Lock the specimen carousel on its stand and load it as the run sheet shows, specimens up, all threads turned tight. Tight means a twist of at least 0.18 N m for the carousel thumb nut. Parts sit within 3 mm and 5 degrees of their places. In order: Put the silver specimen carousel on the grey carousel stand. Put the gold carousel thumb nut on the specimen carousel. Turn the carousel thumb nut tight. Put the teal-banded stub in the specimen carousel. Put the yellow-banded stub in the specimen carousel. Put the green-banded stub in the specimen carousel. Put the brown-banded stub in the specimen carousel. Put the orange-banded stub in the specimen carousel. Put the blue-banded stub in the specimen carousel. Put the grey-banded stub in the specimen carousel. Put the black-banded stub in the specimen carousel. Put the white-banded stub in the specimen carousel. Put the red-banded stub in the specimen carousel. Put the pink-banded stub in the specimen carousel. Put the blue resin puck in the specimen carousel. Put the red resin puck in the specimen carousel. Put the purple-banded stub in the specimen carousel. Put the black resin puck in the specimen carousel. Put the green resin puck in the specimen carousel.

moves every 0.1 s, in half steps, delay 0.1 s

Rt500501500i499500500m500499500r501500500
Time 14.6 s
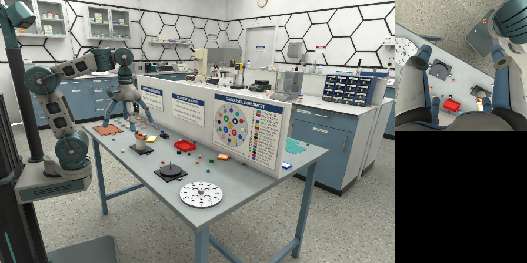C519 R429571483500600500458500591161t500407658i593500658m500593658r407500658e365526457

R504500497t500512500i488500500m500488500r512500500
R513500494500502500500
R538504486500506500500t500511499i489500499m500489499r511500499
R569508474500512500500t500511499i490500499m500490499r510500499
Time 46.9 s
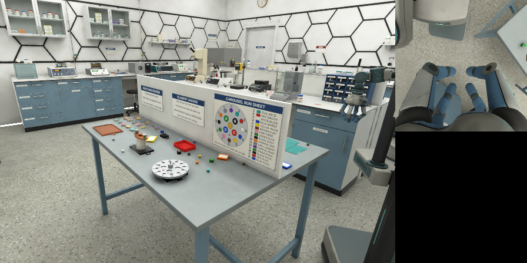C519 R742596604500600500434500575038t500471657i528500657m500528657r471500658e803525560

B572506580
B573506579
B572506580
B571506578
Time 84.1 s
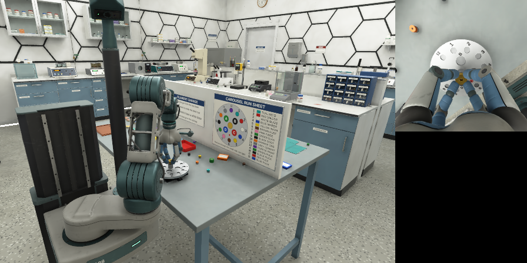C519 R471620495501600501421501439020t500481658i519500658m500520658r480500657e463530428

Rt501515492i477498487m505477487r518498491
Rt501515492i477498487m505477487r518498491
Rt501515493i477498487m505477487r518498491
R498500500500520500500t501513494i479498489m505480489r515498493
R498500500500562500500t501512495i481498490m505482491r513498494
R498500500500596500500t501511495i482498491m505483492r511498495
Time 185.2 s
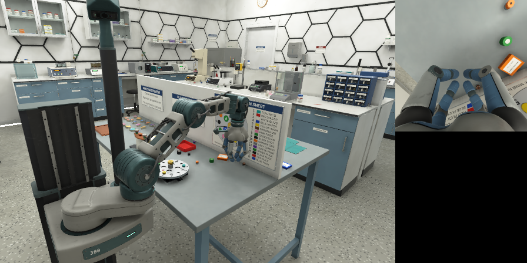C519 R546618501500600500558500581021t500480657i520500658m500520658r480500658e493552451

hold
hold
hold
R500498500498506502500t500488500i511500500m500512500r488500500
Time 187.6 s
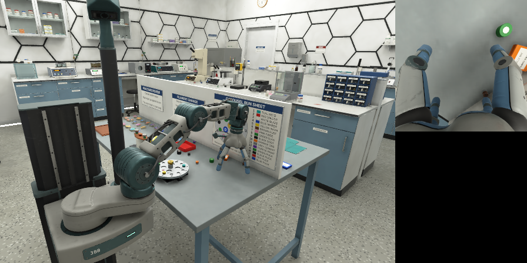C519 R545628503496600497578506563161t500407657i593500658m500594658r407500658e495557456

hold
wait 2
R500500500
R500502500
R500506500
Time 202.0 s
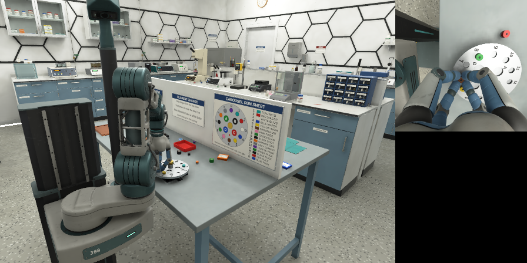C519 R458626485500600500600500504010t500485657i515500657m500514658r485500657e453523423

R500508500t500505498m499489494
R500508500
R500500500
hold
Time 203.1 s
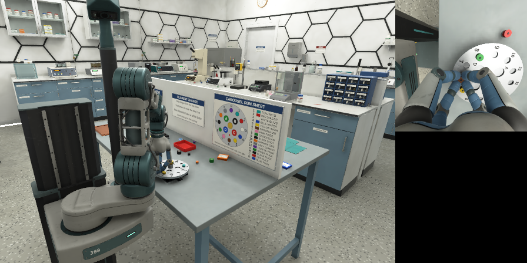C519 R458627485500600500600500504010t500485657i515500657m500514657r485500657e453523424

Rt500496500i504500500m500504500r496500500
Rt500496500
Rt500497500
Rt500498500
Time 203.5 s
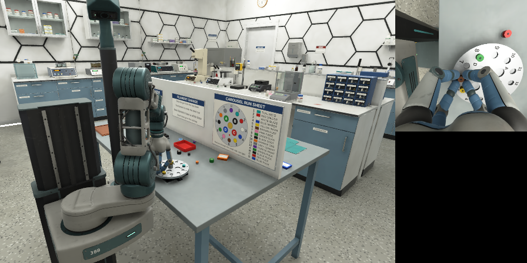C519 R458627485500600500600500504017t500482657i518500657m500518658r482500657e453523424

Rm500501500
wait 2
R500490500
R500478500
R502454500m500501500
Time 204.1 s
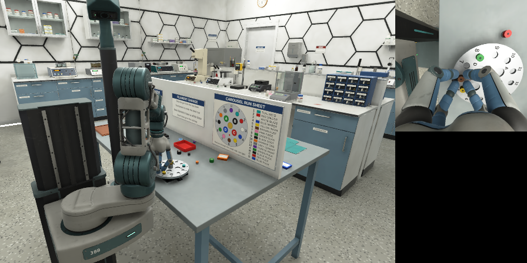C519 R458626485500600500600500504020t500480657i519500657m500519658r481500657e453523423

R507436503i501500500
R525436518500504500500
R546450535498506500500
R572472555498508500500
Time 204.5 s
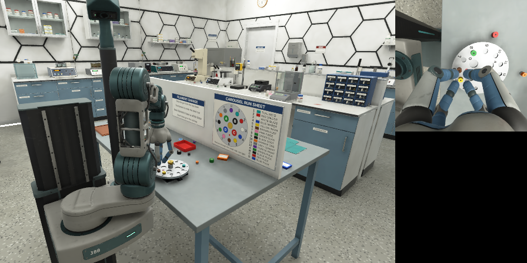C519 R460614487500600501600500503021t500480657i519500657m500520658r481500657e453523419

R593492570500510500500
R604500576500512500500r499500500
R608502579500512500500
R606502580500512498500
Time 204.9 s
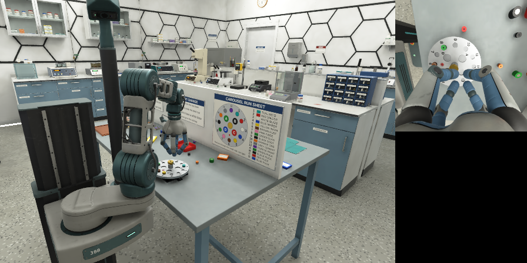C519 R478611500499600500600501496021t500480657i520500657m500520658r480500657e458525434

R602506576502510498500
R583522563502508498500
R564536546502508498500
R537536526
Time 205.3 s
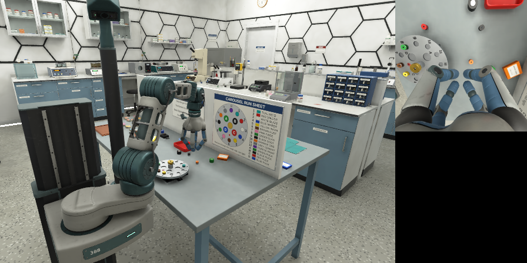C519 R499612515499600499599501489021t500480657i520500657m500520658r480500657e468533452

R514528512
R503516504
hold
hold
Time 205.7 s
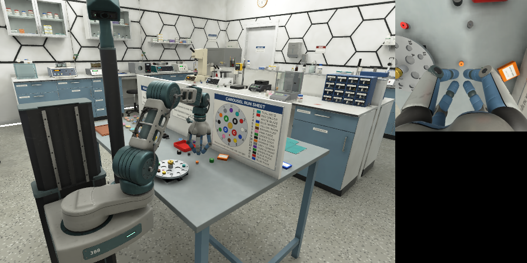C519 R504618519500600500599500487021t500480657i520500657m500520658r480500657e471537457

hold
hold
hold
R495504505
R489514510
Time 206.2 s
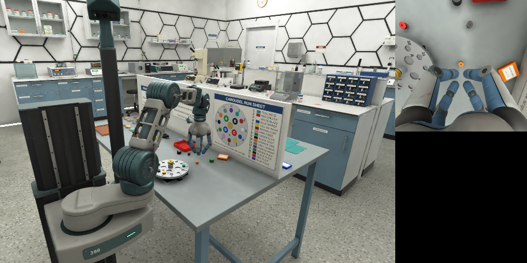C519 R504619519500600500599500487021t500480657i520500657m500520658r480500657e471537457

R488532514
R490548514
R493558507
R496556503
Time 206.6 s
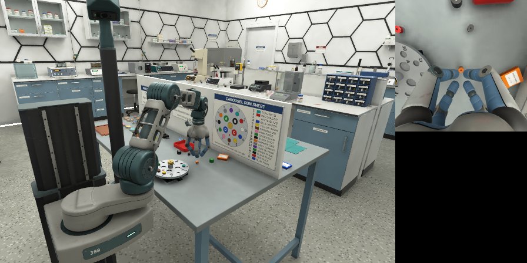C519 R502625521500600500599500486021t500480657i520500657m500520658r480500657e471539460

R500540498
R500522498
hold
hold
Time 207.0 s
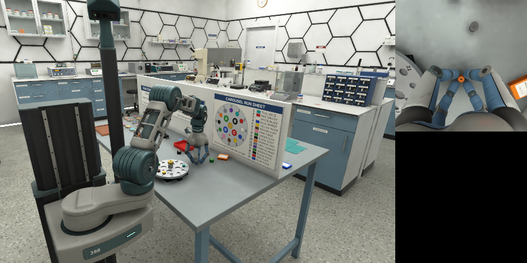C519 R502633522500600500599500487021t500480657i520500657m500520658r480500657e472541462

hold
hold
R500500500
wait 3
Rt500505500i495500500m500495500r505500500
hold
Rt500505500i495500500m500495500r505500500
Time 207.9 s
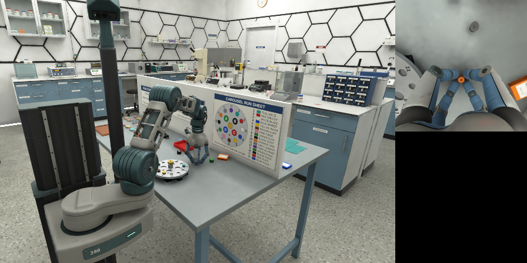C519 R502634522500600500599500487019t500481658i519500657m500519658r481500657e472541462

Rt500505500i495500500m500495500r505500500
Rt500502499i498500499m500497499r502500499
Rt500504497i493500496m500493496r506500496
Rt500506496i490500494m500489494r510500494
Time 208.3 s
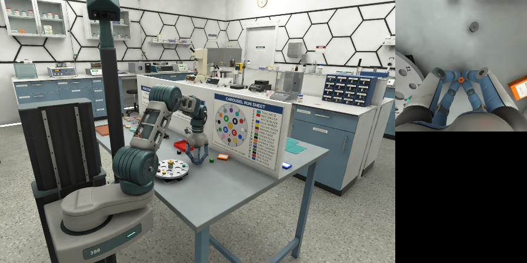C519 R502634522500600500599500487012t500485658i516500658m500516659r484500658e472541462

Ri491500495m500490495r509500495
hold
Rr508500496
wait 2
R500492500
R500480500
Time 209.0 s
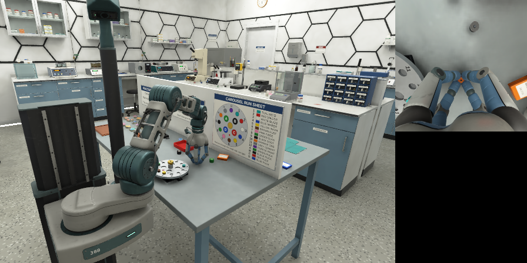C519 R502634522500600500599500487011t500485657i515500657m500515658r485500657e472541462

R500456498
R495438497500496500500
R481434493500484500500
R460444488500470500500
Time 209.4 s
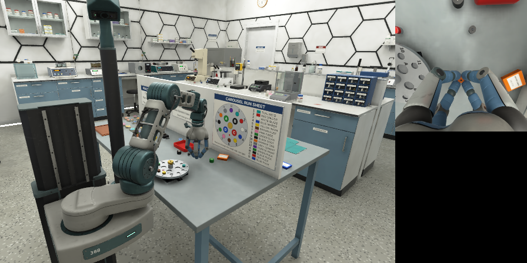C519 R501624521500600500599500489011t500485657i515500657m500515658r485500657e470539460

R432464479498448500500
R410484470498428500500
R397496466500416500500
R395504467500416502500
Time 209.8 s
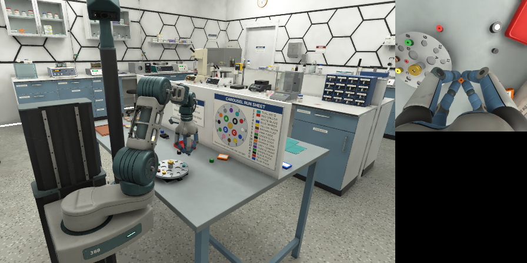C519 R486617517501600500595499531011t500485657i515500657m500515658r485500657e464533452

R410518472498428502500
R434532481498446500500
R462532488498468500500
R483524493500486502500
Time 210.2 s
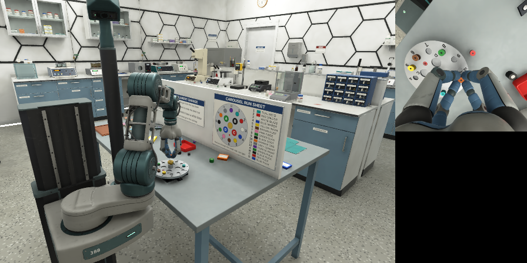C519 R469622512501600500570499571011t500485657i515500657m500515658r485500657e457529446

R496514499
R500506500
hold
hold
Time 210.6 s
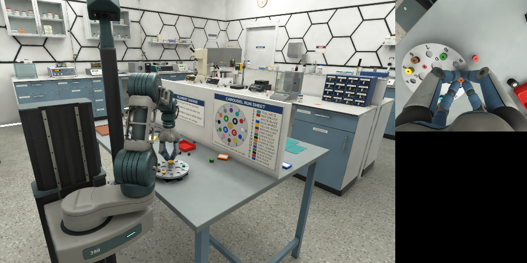C519 R468625511500600500568500574011t500485657i515500657m500515658r485500657e457529446

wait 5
R500504500
R500508500
R500512498
R500510498
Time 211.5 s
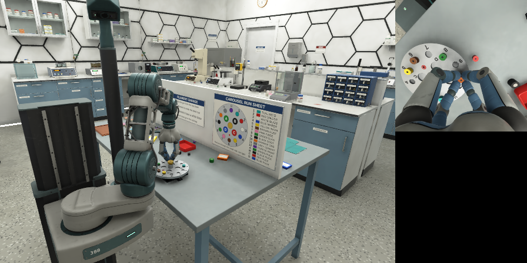C519 R468625511500600501568500574011t500485657i515500657m500515658r485500657e457530446

R500508500
R500508500t500505498m500490495
R500500500
hold
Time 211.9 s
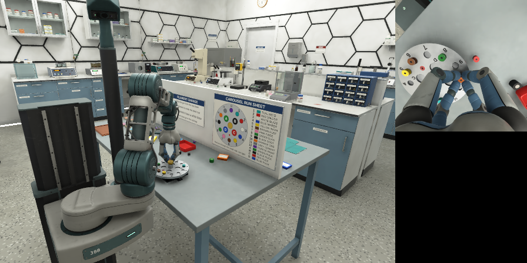C519 R468627511500600501568500573010t500485657i515500657m500514657r485500657e457530447

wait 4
Rt500504498i494500497m500493496r506500497
Rt500501499i498500499m500497499r502500499
Rt500499500i501500500m500501500r499500500
Rt500497500i503500500m500503500r497500500
Rt500496500i504500500m500504500r496500500
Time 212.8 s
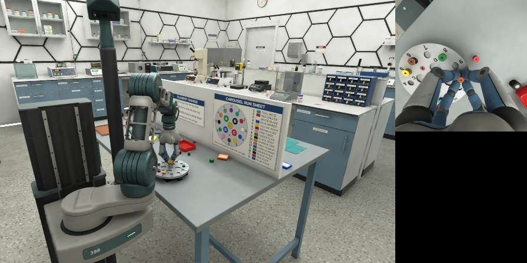C519 R468627511500600501568500574013t500484657i516500657m500516658r484500657e457530447

Rt500497500
Ri501500500r499500500
hold
hold
Rm500501500
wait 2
R500492498
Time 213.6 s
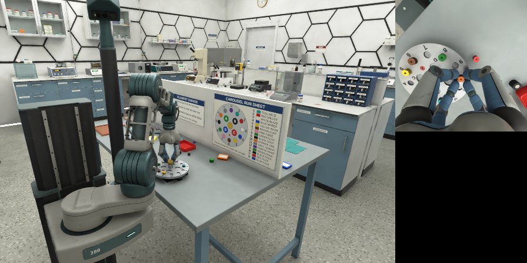C519 R468627511500600501568500574019t500481657i519500657m500519657r481500657e457530447

R500480498
R501452494i501500500
R503426483r499500500
R511412454
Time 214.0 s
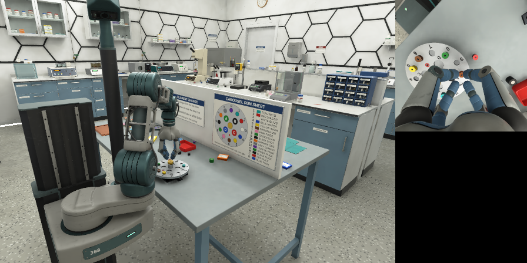C519 R468620510500600501568500574020t500481657i519500657m500519657r481500657e457529445

R518416424
R525440394
R530466375
R533486367
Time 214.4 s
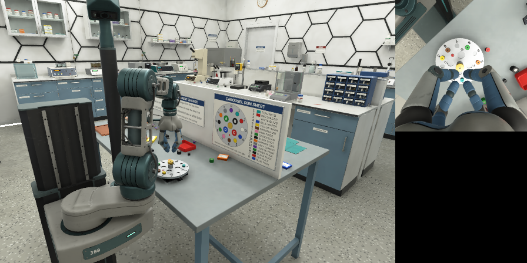C519 R472605493500600501568499574020t500481657i520500657m500520657r480500657e456524427

R532496365
R531500367496500501500
R531500367
R533500367
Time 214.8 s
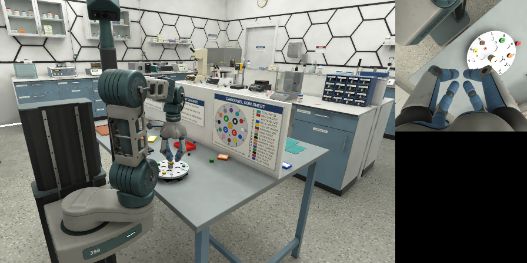C519 R478603465500600501568500574020t500481657i520500657m500520657r480500657e453523402

R533500367
R531500367
R531502367
R533508367498500498500
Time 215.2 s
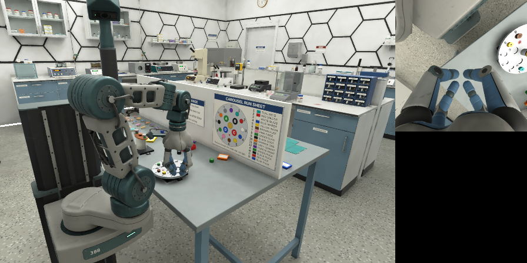C519 R485603437500600501568500574020t500481657i520500657m500520657r480500657e444525382

R531514369
R529512382
R524508399
R517504432
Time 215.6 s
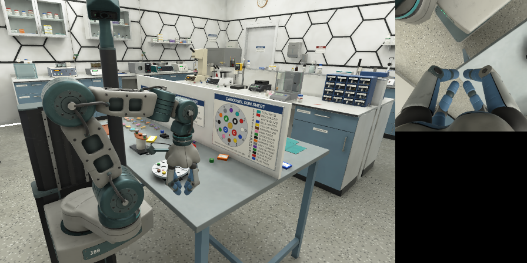C519 R490605413500600501568499574020t500481657i520500657m500520657r480500657e432526373

R510502464
R504500487
hold
hold
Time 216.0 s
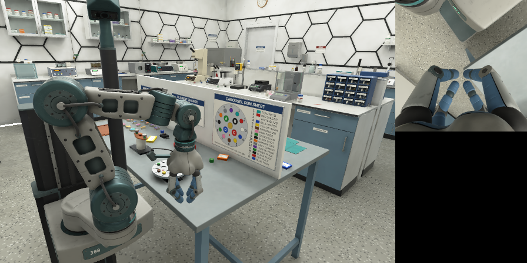C519 R493606404500600500568500574020t500481657i520500657m500520657r480500657e429526373

R500502500
hold
R500500500
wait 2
B501500500
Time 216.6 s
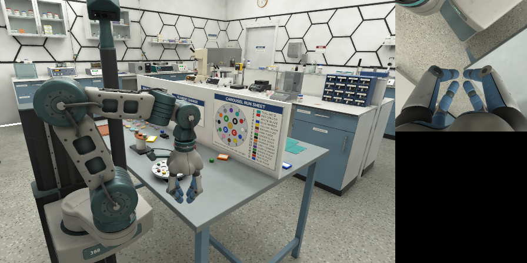C519 R493606404500600500568500574020t500481657i520500657m500520657r480500657e429526373

B508500500
B520500500
B534500500
B546500499
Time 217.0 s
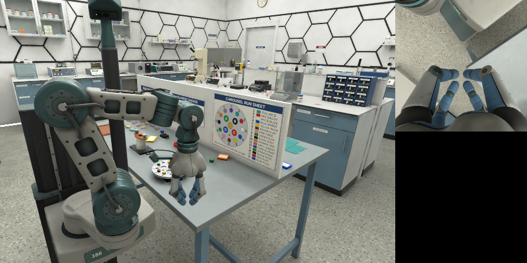C519 R496606399500600499568500574020t500481657i520500657m500520657r480500657e432526369

B554500499
B558500499
B559500499
B555500499
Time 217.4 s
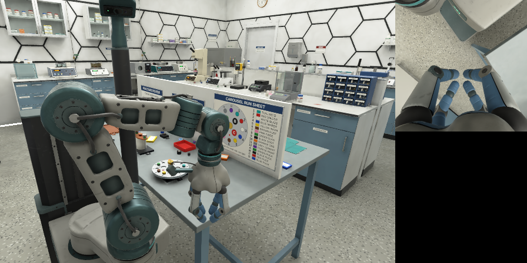C519 R511606381500600500568500574020t500481657i520500657m500520657r480500657e446526352

B548500500
B538500500
B525500500
B511500500
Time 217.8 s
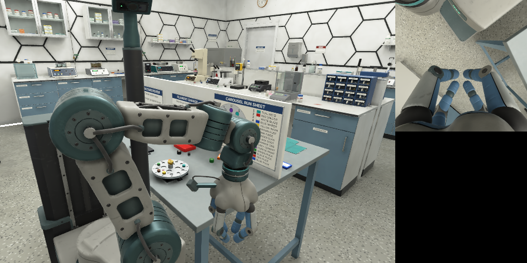C519 R523606366500600500568500573020t500481657i520500657m500520657r480500657e459526335

B505500503
B507500509
B513500517
B519500524
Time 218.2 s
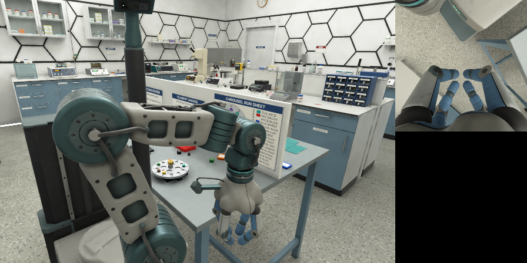C519 R526606364500600500567500574020t500481657i520500657m500520657r480500657e462526332

B525501530
B531501536
R502500500 B537501541
B541502546
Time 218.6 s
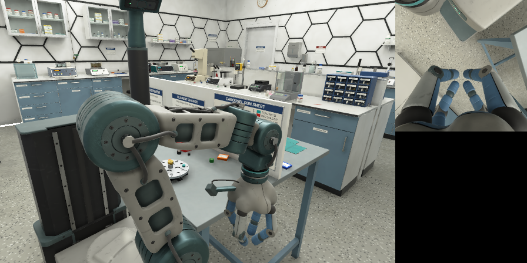C519 R534606364500600500560500580020t500481657i520500657m500520657r480500657e473526327

B546502553
R500500502 B550503557
B555503562
B558504566
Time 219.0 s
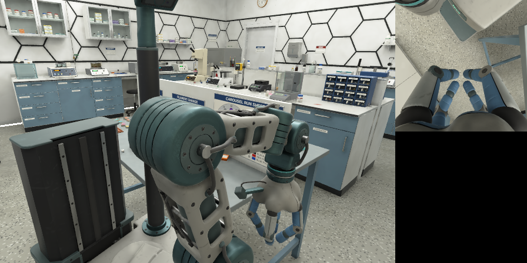C519 R551606366500600500545500589020t500481657i520500657m500520657r480500657e495526319

B562504570
B565504573
B567505575
B569505579
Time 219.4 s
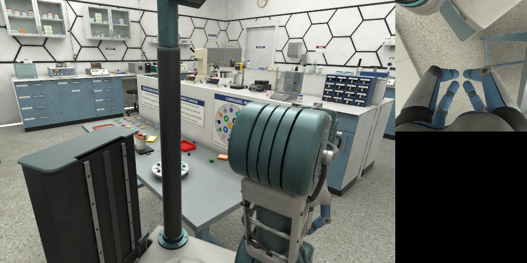C519 R571606372500600500524500597020t500481657i520500657m500520657r480500657e526526314

R498500502 B570506580
B572506581
B573506581
B572506580
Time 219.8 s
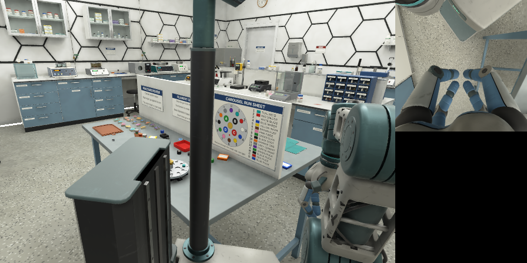C519 R588606383501600500502500600020t500481657i520500657m500520657r480500657e561526317

B572506581
B571506580
B570506578
B568506576
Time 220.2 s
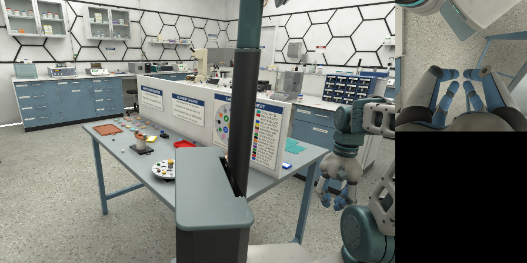C519 R607606401500600500474500596020t500481657i520500657m500520657r480500657e596526329

B566505573
B563505569
R500500500 B560505567
B556504563
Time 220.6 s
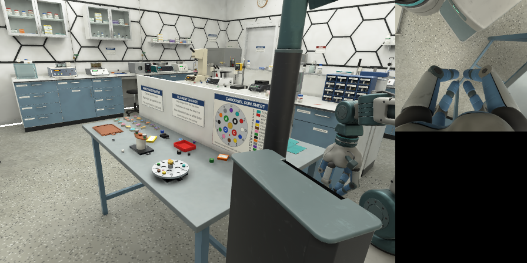C519 R618606420500600500452500588020t500481657i520500657m500520657r480500657e624526347

B552504556
B548503552
B544503546
R500500500 B538502540
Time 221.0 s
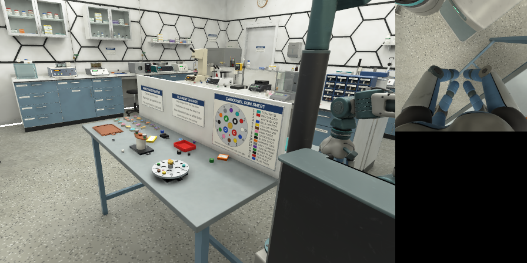C519 R623606436500600500437500578020t500481657i520500657m500520657r480500657e643526366

B533502534
B528502527
B523501520
B517501512
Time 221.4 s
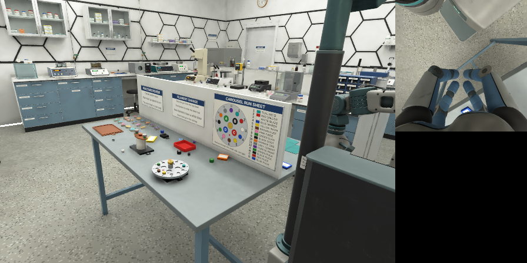C519 R624606446500600500429500570020t500481657i520500657m500520657r480500657e653526381

R502500498 B510501508
B504501504
B503501502
B508501502
